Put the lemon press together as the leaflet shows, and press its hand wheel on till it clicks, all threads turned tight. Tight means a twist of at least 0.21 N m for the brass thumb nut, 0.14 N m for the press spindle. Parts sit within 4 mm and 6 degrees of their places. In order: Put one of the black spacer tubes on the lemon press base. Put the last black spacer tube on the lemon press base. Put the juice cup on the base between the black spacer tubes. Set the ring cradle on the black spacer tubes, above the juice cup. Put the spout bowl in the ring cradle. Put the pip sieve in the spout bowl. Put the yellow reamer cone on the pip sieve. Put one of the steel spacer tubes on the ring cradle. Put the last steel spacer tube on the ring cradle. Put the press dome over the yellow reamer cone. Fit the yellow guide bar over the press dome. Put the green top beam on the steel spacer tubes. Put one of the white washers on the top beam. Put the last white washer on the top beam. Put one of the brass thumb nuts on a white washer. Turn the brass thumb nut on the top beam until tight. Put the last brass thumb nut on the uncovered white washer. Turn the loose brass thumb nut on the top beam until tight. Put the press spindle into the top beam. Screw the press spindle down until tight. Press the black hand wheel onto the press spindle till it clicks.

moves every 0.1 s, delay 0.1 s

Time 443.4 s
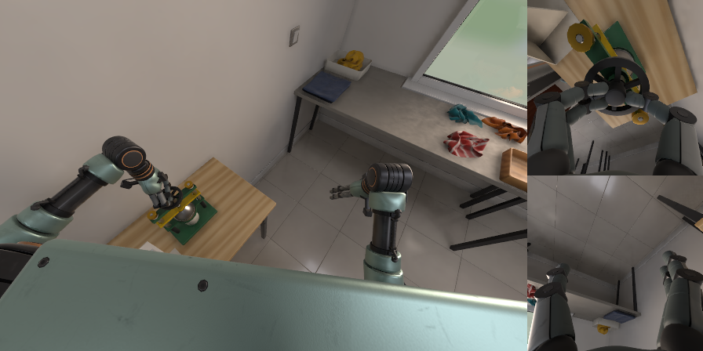C558 R583645320515596526401512513126t500425646i512574647m488574647e572630236 L415646318503600495477505597020t500521629i512484631m488484632e374591252

Lt500503499i500496499m500496499
Lt500508499i500491499m500490499
Lt500505500
Li500494500
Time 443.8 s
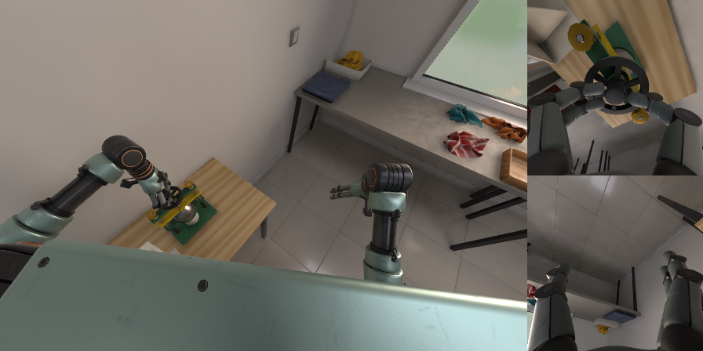C558 R583645320515596526401512513126t500425646i512574647m488574647e572630236 L415645318503600495477505597033t500527628i512477631m488477631e374591252

Lt500500501m500498500
hold
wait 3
L502484497t500504500i500496500m500496500
L505469494
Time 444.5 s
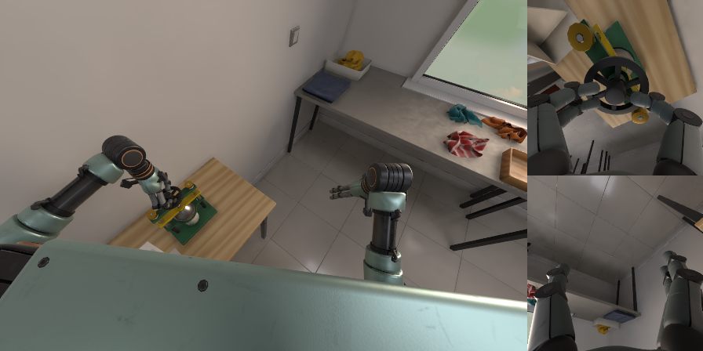C558 R583645320515596526401512513126t500425646i512574647m488574647e572630236 L415645318503600495477505597038t500528629i512473631m488473631e374591252

L512462488
L520463483
L525462479
L527462477
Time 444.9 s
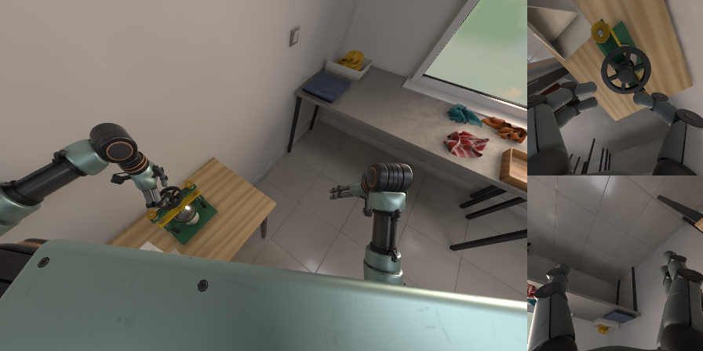C558 R583645320515595526402512513126t500425646i512574647m488574647e572630236 L420631314502600496477505597045t500532629i512470631m488469631e367573256

L524467479
L518474484
L509485491
hold
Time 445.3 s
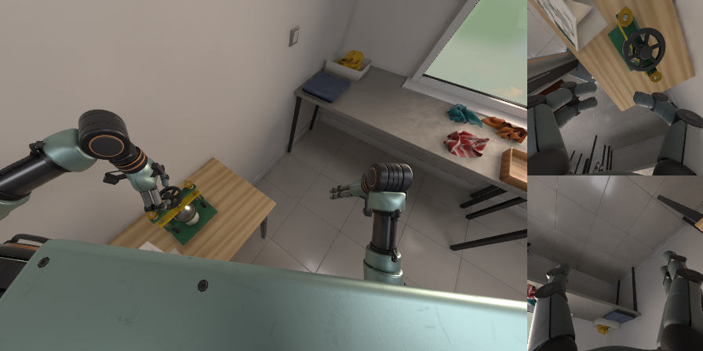C558 R583645320515596526401512513126t500425646i512574647m488574647e572630237 L430617306502600496477505597046t500532629i512469631m488469631e367572260

hold
hold
hold
hold
